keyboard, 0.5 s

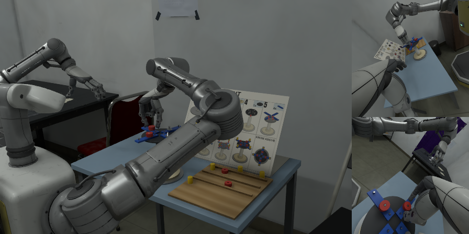R -108 419 1210, 2 100 1, -84 1 54, 18, tips 15 27 134, 17 75 135, 7 47 80, -11 43 71. L -411 377 1430, 0 100 0, -93 0 38, 104, tips 6 35 118, 25 -136 118, 7 -137 118, -12 -138 114. Base. Camera 611, -1 31 95, 100 5 0

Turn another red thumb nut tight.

R> a1 f5 q49 x6 thumb 1 5 0 index 0 -4 0
